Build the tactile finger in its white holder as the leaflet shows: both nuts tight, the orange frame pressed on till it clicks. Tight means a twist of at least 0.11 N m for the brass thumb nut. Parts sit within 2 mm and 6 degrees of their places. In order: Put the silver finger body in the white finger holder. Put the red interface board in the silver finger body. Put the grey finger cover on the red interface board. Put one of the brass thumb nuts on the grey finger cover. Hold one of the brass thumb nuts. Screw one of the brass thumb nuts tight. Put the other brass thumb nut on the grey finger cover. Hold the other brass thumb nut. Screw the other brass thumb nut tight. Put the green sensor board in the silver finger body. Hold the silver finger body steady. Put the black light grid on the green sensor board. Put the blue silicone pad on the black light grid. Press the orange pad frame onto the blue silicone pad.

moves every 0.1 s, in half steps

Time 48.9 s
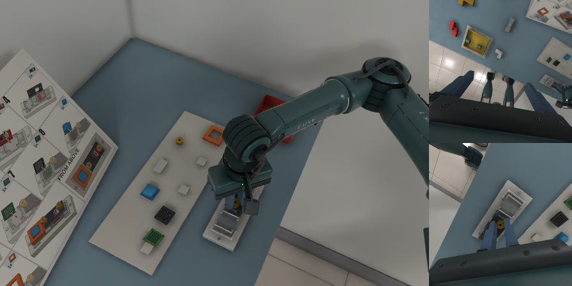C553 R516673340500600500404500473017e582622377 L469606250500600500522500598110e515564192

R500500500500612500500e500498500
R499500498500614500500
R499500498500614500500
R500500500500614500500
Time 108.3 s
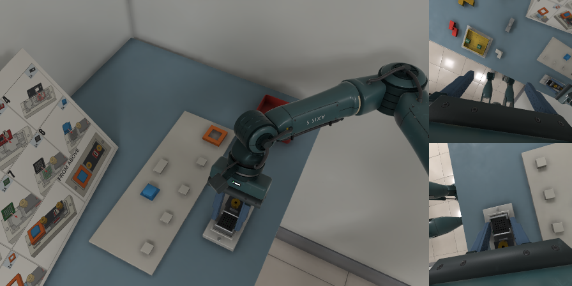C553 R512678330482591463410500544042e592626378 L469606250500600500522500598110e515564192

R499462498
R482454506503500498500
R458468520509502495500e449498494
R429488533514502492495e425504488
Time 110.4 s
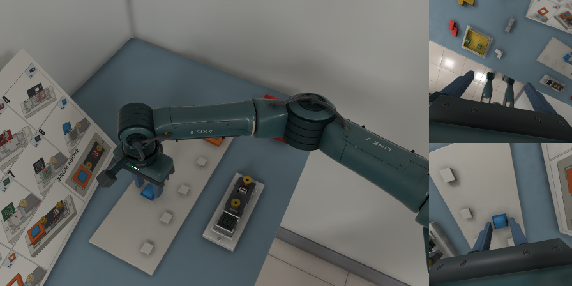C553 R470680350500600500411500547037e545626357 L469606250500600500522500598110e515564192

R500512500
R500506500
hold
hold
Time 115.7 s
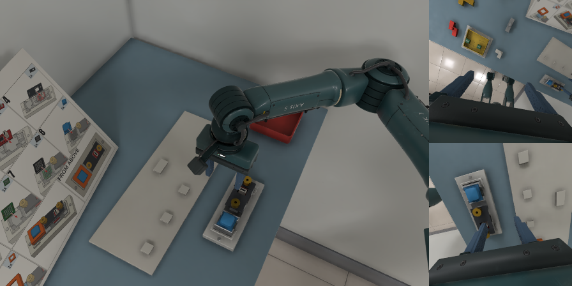C553 R510670352500600500410500544057e581622377 L469606250500600500522500598110e515564192

R491508609
R493510607501504502500
R491510606
R491512606503504500500
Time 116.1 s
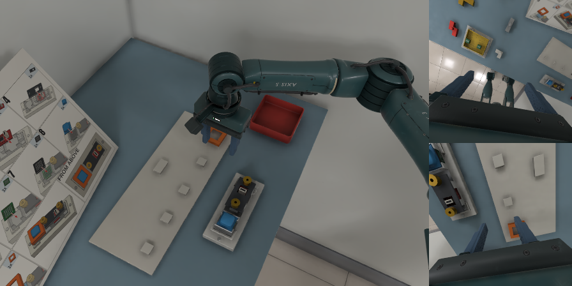C553 R508672375500600499412500547058e583622377 L469606250500600500522500598110e515564192

R492514590
R493518566
R495516539
hold
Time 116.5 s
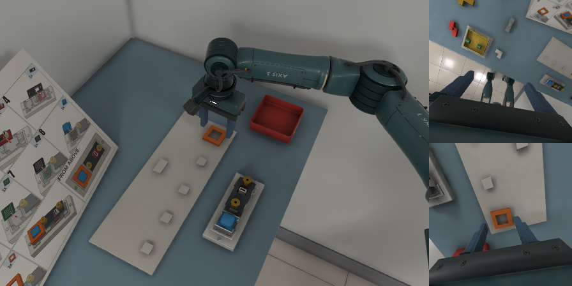C553 R506675390500600500412500548058e581623377 L469606250500600500522500598110e515564192

R500502503
hold
R500500500500502500500
hold
hold
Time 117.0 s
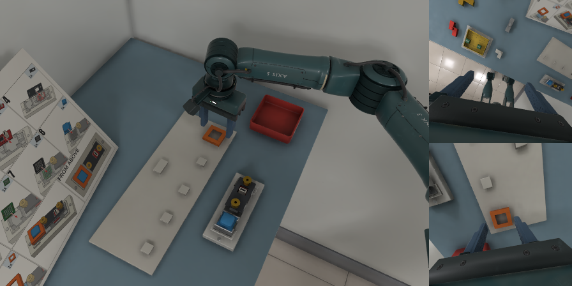C553 R506675390500600500413500549058e581623377 L469606250500600500522500598110e515564192

R498512501500498500500
R497524502
R497530502500498500500
R498526501
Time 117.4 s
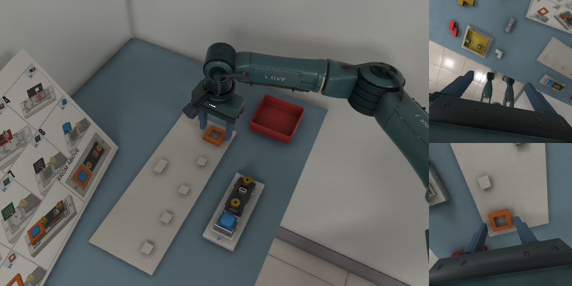C553 R505679390500600500412500548058e580624376 L469606250500600500522500598110e515564192

R500520500
R500514500
hold
hold
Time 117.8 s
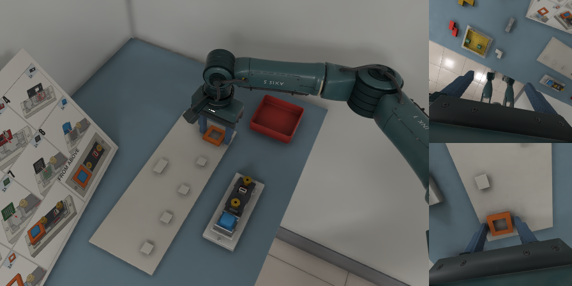C553 R505683390500600500412500547058e580625376 L469606250500600500522500598110e515564192

hold
R500500500500500500460
R500500500500500500460
R500500500500500500460
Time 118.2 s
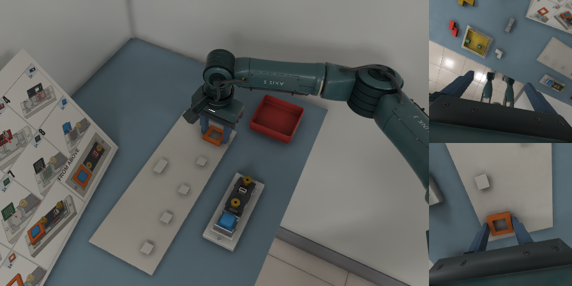C553 R505683390500600500412500547046e580625376 L469606250500600500522500598110e515564192

R500500500500500500460
R500500500500500500490
R500500500500500500490
R500500500500500500490
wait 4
R500480500
R501462494e500482503
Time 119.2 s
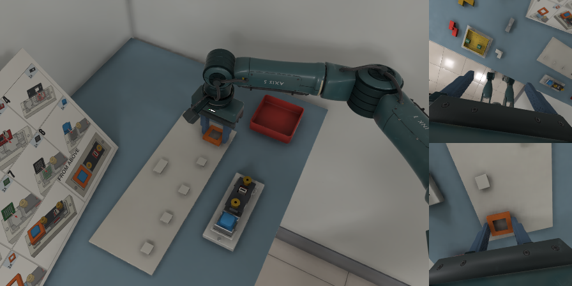C553 R505682390500600500412500547045e580625376 L469606250500600500522500598110e515564192

R502458473
R504466446
R508472423500498500500
R510476409
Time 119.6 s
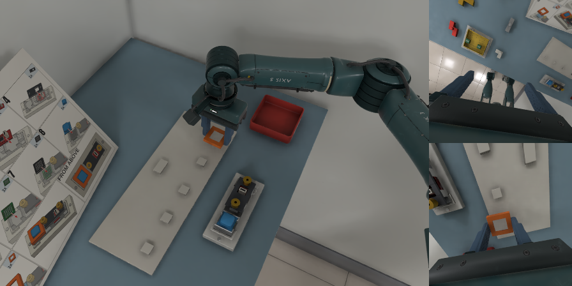C553 R506674380500600501412500547045e583622377 L469606250500600500522500598110e515563192

R509478401499498498500
R509480401499498498500
R508480400
R509482401497496500500
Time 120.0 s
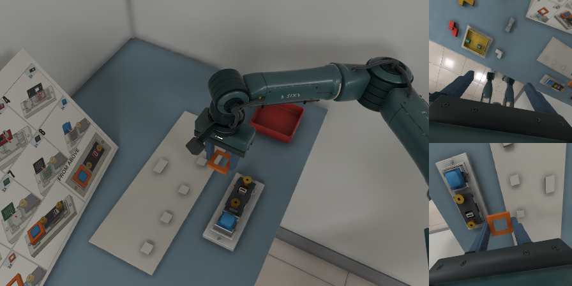C553 R509669360500600501411499546045e583622377 L469606250500600500522500598110e515564192

R508484400
R508488400499498498500
R508498403e465500491
R508510413500498500500
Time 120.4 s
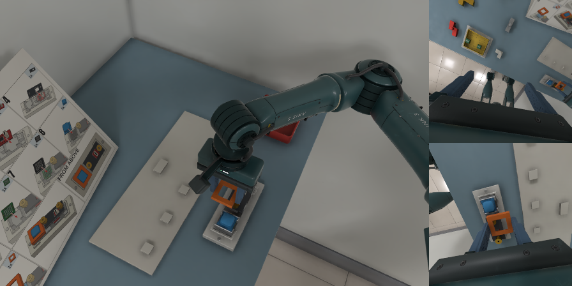C553 R511667339500600501410500544045e577622376 L469606250500600500522500598110e515564192

R507526444
R503536475
R501528494
hold
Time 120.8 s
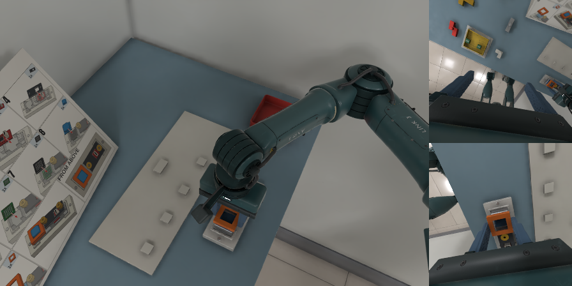C553 R512672331500600500410500544045e574624375 L469606250500600500522500598110e515564192

hold
hold
R500506503
R500512503500498500500
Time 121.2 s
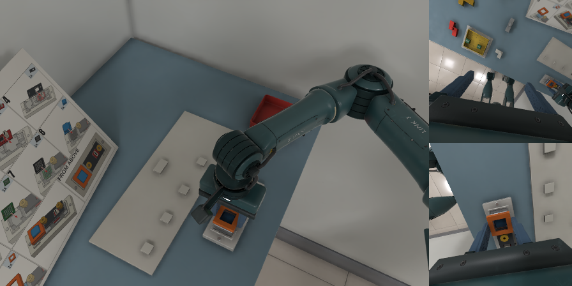C553 R512673331500600500410500543045e574624375 L469606250500600500522500598110e515564192

R500516503
R500514500
R500512500
R500512500
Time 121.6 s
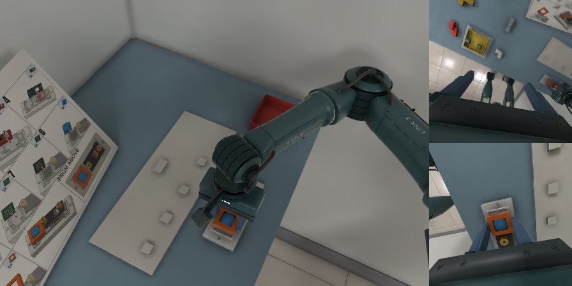C553 R512676331500600500410500543045e574625375 L469606250500600500522500598110e515564192

R500514500
R500514500
R500514500
R500518500
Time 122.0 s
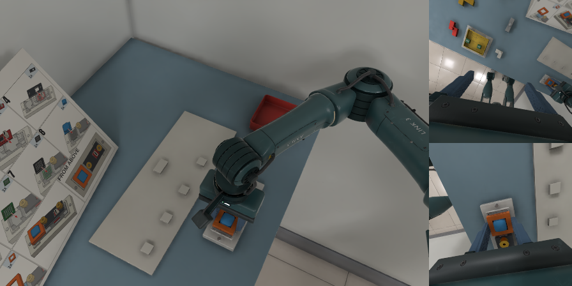C553 R512677331499600500410499543045e575626375 L469606250500600500522500598110e515564192

R500522500
R500524500
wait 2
R500512500
R500502500
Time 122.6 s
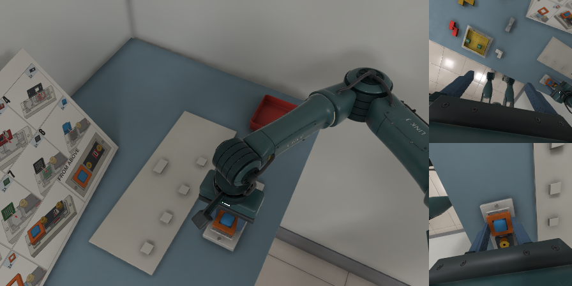C553 R512678331499600500410499543045e574626375 L469606250500600500522500598110e515564192

R500498500
R500496500
hold
R500496500
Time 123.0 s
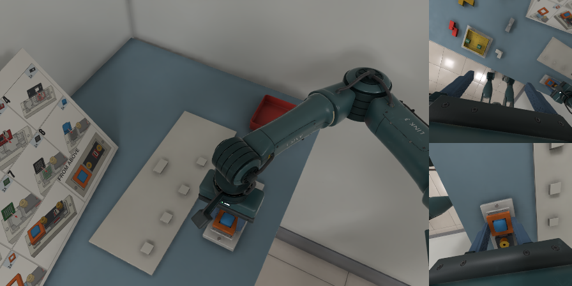C553 R512677331500600500410500543045e575626375 L469606250500600500522500598110e515564192

hold
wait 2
R500502500
R500504500500500500513
hold
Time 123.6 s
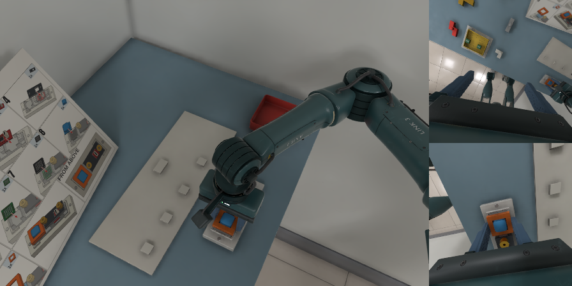C553 R512678331500600500410500543048e575626375 L469606250500600500522500598110e515564192

hold
hold
R500498500
R500480500
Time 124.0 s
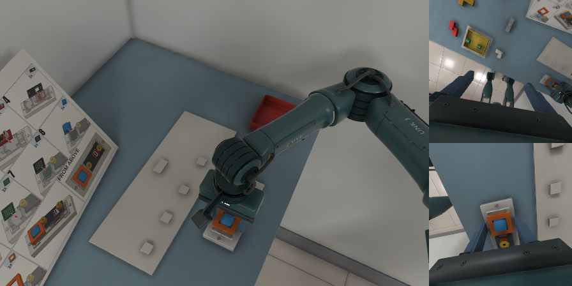C553 R512678331500600500410500543058e575626375 L469606250500600500522500598110e515564192

R502458499
R506432495
R511414491
R520408490
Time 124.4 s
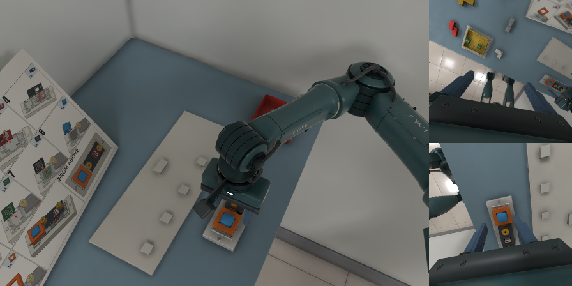C553 R513665331499600500410499543058e574622375 L469606250500600500522500598110e515564192

R529414485499500498500
R530434484
R525454486
R514478492
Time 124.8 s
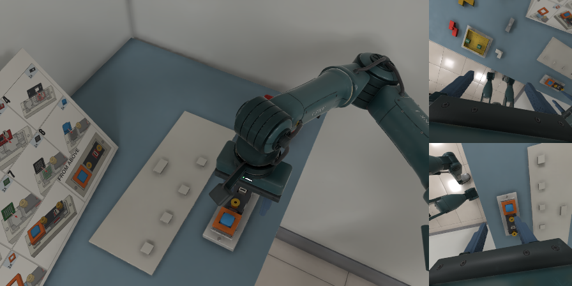C553 R519651328500600500410500543058e574618375 L469606250500600500522500598110e515564192

R506494498
hold
hold
hold
